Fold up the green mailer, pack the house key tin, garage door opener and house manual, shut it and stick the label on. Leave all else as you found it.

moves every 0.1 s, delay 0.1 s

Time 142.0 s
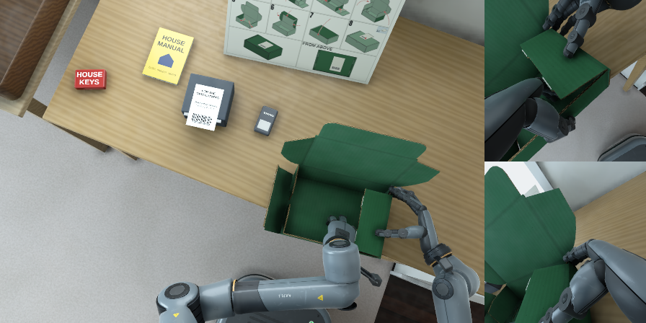C581 R593762260413536533540516590096t522484621i529602625m506608625r482607621e620729134 L562772238492593465464464414050t524457620i529394623m506386622r482393621e470729208

Rt488510502i502522489
Rt488511502i502522489m500471501
Rt487511501i502522488
R495512501t487511501m500470500
R495512501t486511501i502523487
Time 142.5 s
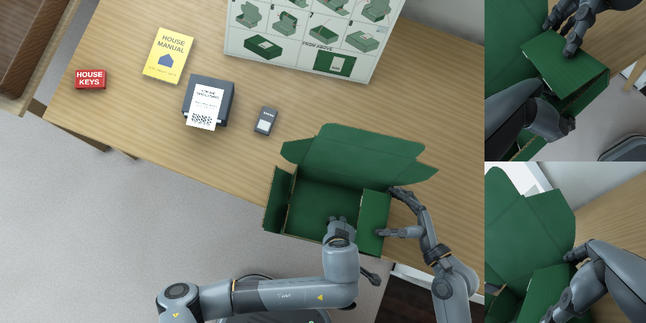C581 R592762260413536532540516590096t520486621i529603624m506609624r482607621e620729135 L562772238493593465464464414050t524457620i529394623m506386622r482393621e470729208

Rt486512501m500469500
Rt485512501i503524487
Rt485511501m500468500
Rt484510500i503524486
Rt483508499m500467500
Ri503525486
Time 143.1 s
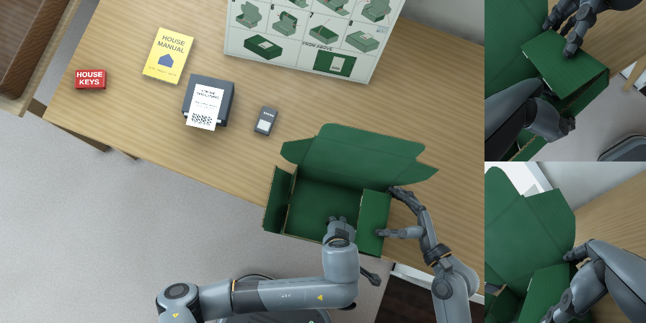C581 R592762260413536532540517590096t520487622i529604624m506609624r482607621e620729134 L562772237493593465464464414050t524457620i529394623m506386622r482393621e470729208

hold
Ri503525485m500466499
hold
Ri503526485
Rm500465499
Ri503526485
Ri503526485
